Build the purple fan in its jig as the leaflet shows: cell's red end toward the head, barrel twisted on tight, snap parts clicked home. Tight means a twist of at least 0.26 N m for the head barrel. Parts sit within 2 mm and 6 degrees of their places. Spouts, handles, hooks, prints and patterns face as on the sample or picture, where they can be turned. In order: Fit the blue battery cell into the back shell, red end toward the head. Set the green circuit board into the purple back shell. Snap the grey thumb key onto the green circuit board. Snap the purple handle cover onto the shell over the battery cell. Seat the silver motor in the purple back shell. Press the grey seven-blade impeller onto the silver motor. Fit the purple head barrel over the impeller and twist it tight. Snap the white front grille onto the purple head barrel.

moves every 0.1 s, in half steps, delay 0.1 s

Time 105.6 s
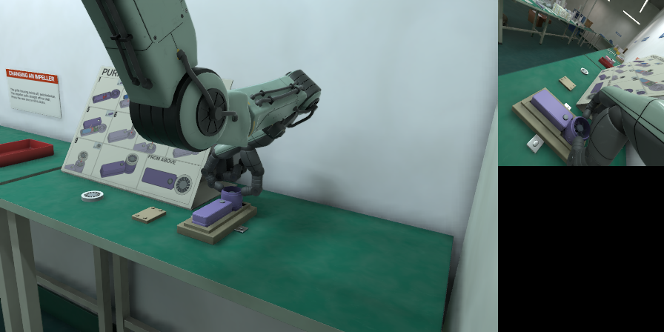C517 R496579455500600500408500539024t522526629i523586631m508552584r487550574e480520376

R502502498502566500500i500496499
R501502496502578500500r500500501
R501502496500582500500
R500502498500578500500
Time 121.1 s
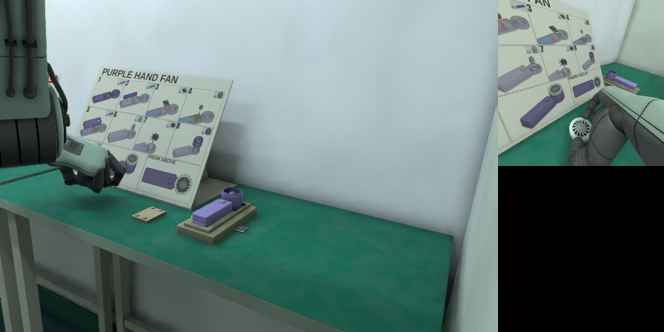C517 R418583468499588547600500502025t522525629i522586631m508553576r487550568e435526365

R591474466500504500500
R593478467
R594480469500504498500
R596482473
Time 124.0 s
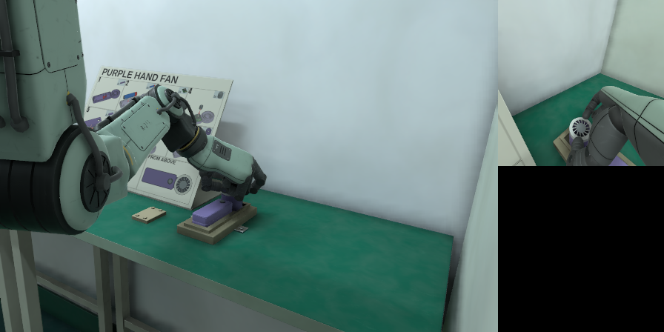C517 R496578454505588547600499491026t522525629i522586631m508554576r486552568e455532341

hold
hold
R500500500500498500500t501505499i501495499
Rt500499500i500499500
Ri500501500
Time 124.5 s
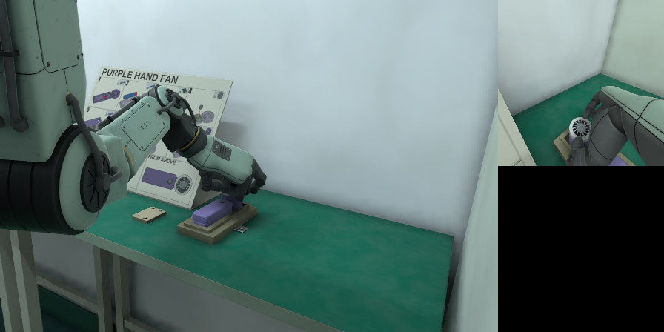C517 R496578454505588547600499491026t522525629i522586631m508554576r486552568e455532340

hold
Rt500499500i500501500
R500498500i500501500
R500492500t499497501i500502500
R500486500i500502499
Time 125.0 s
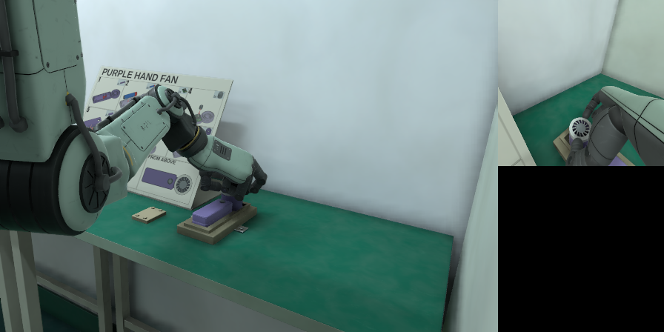C517 R496578454504588547600499492030t522522630i522589631m508554576r486552568e455532340

R500484500t499499500i499502500m500499503r500499502
R500484500500502500500t500501499m500498508r500498506
Rm500498509r500499506
Ri500499500m500500507r501499507
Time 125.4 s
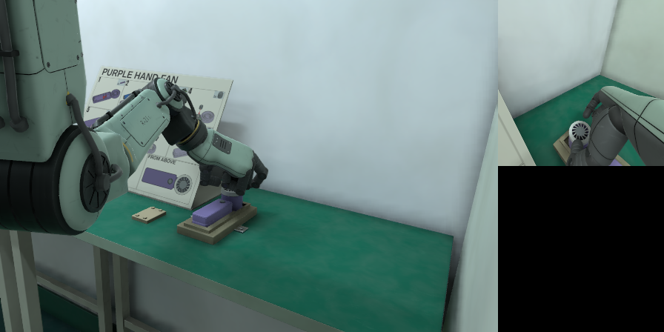C517 R496575454505588547600500491031t522522630i522591631m508552582r486550572e455532341

Rm500500505r501499506
Rm500500504r500498504
Rt500502499i500498499r500499503
Rt501505500i501495500
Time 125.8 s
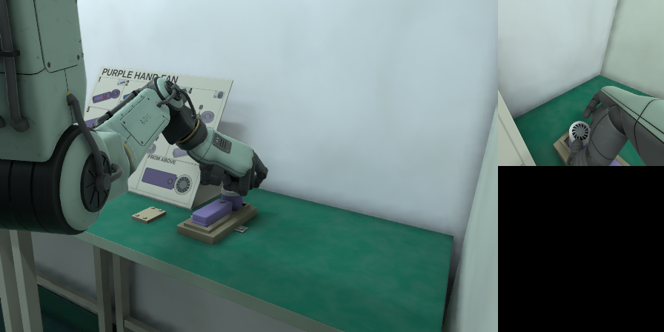C517 R496575454505588547600499491030t522522629i522590631m508552589r486549579e455532341

R500502500t501508500i501492500
Rt500510500i500495500
Rt500503500i501495500
R500502500i501496500
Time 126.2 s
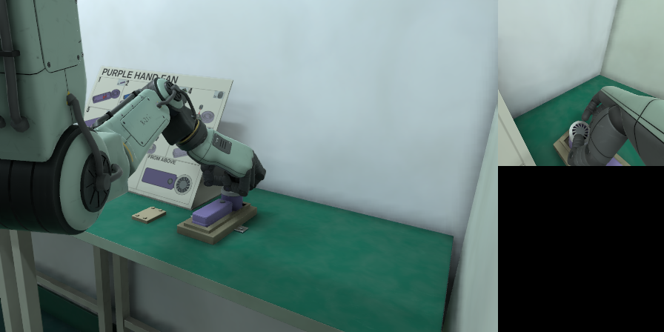C517 R496575454505588547600499491017t522532629i523583631m508552589r487548580e455532341

Rt500499500
R500502500t500502500
R500502500t500501499i500498499
Rt500505498i500494498m500500498r500500497
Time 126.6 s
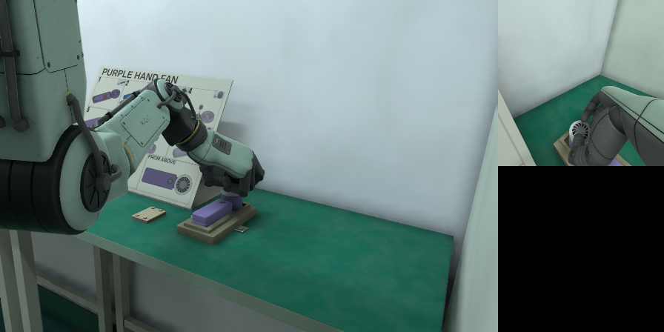C517 R496575454505588547600499491015t522532629i524579630m508552589r487548580e455532341

R500502500t500502500i499500500m499500500r500500499
R500506500t500503500i500498500m500500499r500500499
R500510500t500500501i500503501m500500501r500500502
R500514498t500499500r500500501
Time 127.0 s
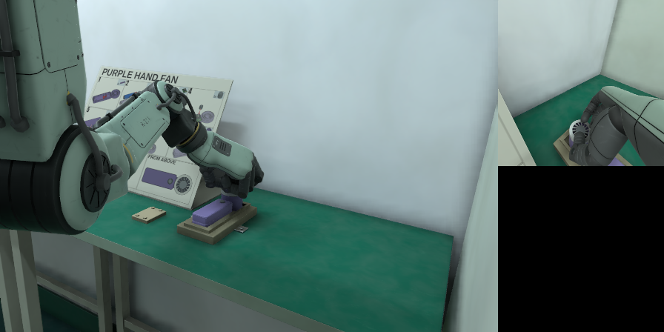C517 R496576454505588547600499491010t522535628i524576630m508552588r487548579e455532341

R500518498
R500522498t499498501i499503501
R502528498
R502532498t498498503i499503502
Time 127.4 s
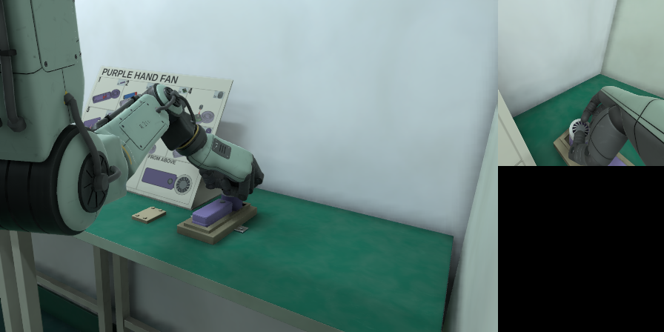C517 R496577454505587548600499491010t524535627i524577629m508552589r487548580e455532341

R500536498t497498503
Rt497497504i499504503
Rt496497504i498504504
hold
Rt495496505
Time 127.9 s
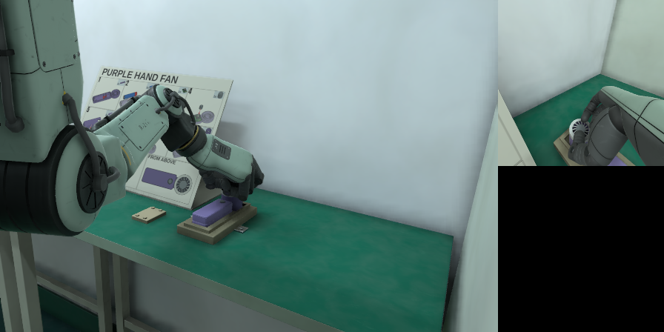C517 R496577454505587549600499491010t524535627i524577629m508552589r487548580e455532340

R502538498i498505504
Rt494495505
Ri498506505
hold
R500536498t493492505i497508505
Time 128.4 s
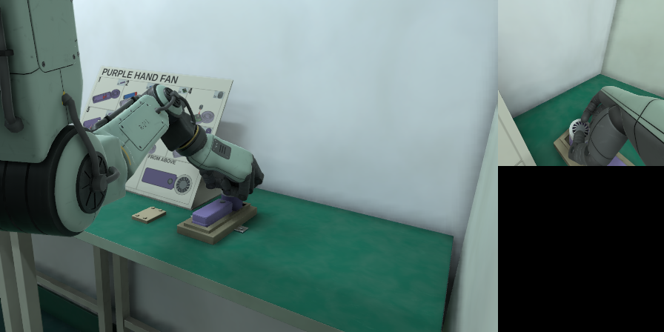C517 R496577454505587549600499491010t524536628i524577629m508552589r487548580e455532340

R500522500t493488504i497513504
R500508500t492483504i496519504
R500496500t492478504i496522502
R498488498t494481503i497517501
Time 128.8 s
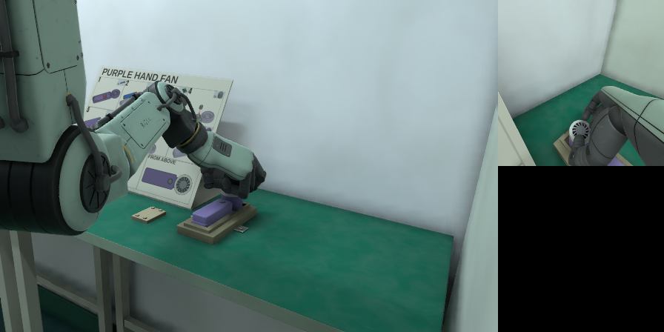C517 R496576454505588548600500491025t520527630i521590633m508552589r487548580e455532341

R498466498t496487500i500499498
R500442502t503503498i501491498
R500434502t506509497
R500436500t505509498i501495499
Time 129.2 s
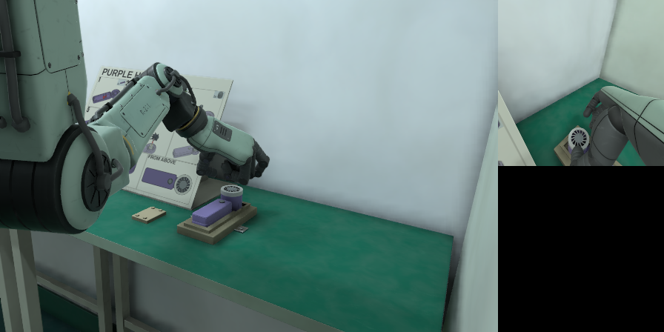C517 R496565454505588547600499491035t519518630i521591631m508552589r487548580e455532342

R500452500
R500470500t501502499
R500486500
hold
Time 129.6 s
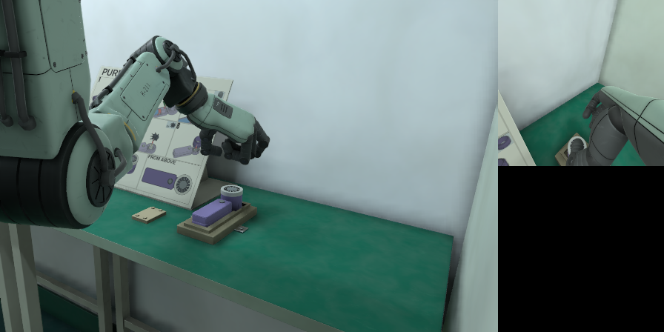C517 R496557454505588547600500491029t522523629i522589631m508552589r487548580e455532343

hold
hold
hold
hold
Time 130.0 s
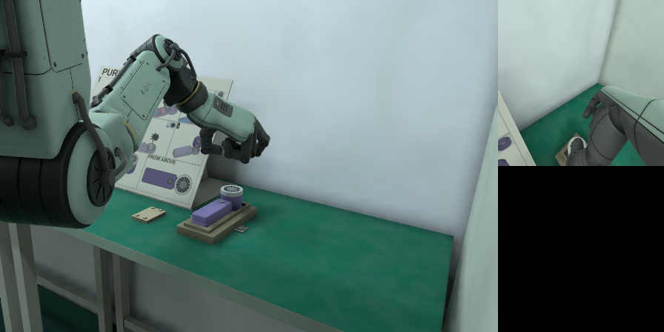C517 R496557454505588547600499491029t522523629i522589631m508552589r487548580e455532344

hold
hold
hold
hold
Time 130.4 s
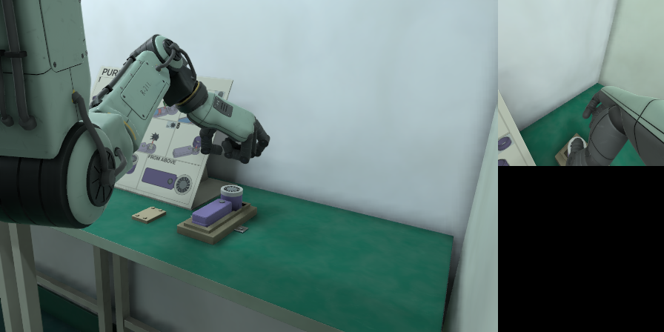C517 R496557454505588547600499491029t522523629i522589631m508552589r487548580e455532344

done
